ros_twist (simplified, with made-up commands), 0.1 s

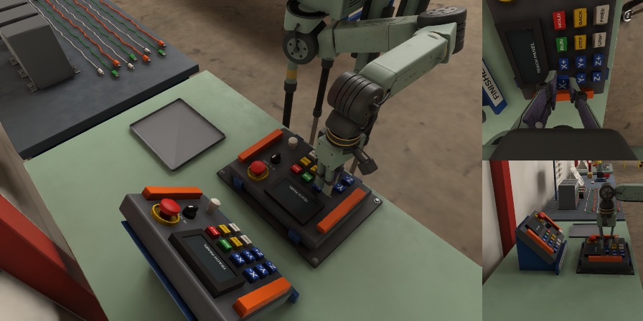R 539 348 111, 0 0 -100, -99 14 0, 19. Base. Camera 962 545 716, -41 -49 -77, -74 67 -3

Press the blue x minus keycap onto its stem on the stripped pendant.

twist: {linear: {x: -0.016, y: 0.034, z: -0.026}, angular: {x: 0.03, y: -0.02, z: 0.27}}
gripper: {position: 0.000}
cmd_vel: {linear: {x: 0.000, y: 0.000}, angular: {z: 0.00}}
